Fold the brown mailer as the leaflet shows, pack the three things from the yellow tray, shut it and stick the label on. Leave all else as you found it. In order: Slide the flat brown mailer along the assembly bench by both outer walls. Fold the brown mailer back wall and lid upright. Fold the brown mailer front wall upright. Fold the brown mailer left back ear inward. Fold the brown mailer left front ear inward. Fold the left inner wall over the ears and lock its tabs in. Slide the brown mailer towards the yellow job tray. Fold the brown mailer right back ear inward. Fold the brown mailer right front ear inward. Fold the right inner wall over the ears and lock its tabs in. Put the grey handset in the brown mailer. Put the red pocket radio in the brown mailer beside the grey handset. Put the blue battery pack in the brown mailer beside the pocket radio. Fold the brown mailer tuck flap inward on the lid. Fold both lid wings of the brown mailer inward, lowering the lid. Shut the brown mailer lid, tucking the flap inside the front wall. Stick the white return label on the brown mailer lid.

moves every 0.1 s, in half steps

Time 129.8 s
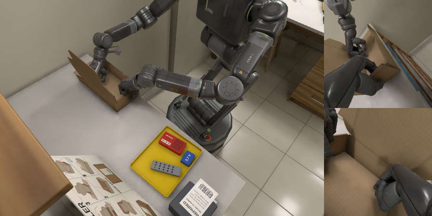C554 R423704430509598481449488415000t521544580i517550625m506544575r490540566l478539560e477667522 L462699410484597484573500432008t515463624i521440624m506440623r490457556l478458551e560652380

hold
hold
L501506498
L499510497
L499516497i499501499
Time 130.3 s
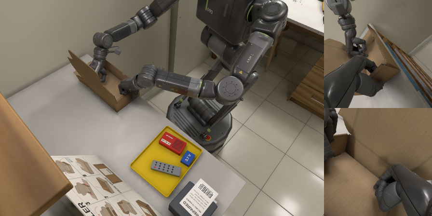C554 R423704430509598481449488415000t521544580i517550625m506544575r490540566l478539560e477667522 L462699410484597483573500432010t515463623i522439624m506439623r490457556l478458551e559652381

L500520496
Ri498512502 L498526493
L498530493t500503501i503495502m501499502r500503512l501503509
L499532491t500499500i503496501m500498501r500503511
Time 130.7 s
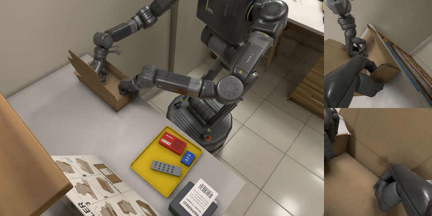C554 R424704431508598481449488415000t521544580i517552626m506544575r490540566l478539560e477667522 L461700410483597483573501431012t515466624i521439624m506439624r490457555l478459552e559653381

L501536492t501494498i502498500m500500501r500502509l501502506
Ri498510501 L502540490t500503500i501502500m500500501r499501510l500500502
Ri498509501 Lr499500511l500500501
Lt499504501r500500512
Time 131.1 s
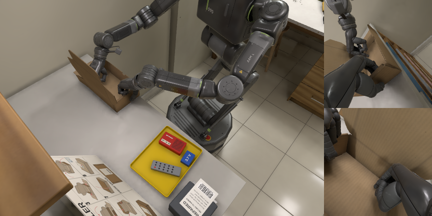C554 R424704431508598481449488415000t521544580i516552626m506544575r490540566l478539560e477667521 L460700410481597482573502431015t515468624i524437625m506438626r490460558l478461559e559653381

Ri499508501 L503542491t499502501r500499512
Lt499500500r500499513
Lt500499500r500499514
Ri499507501 Lr500499514
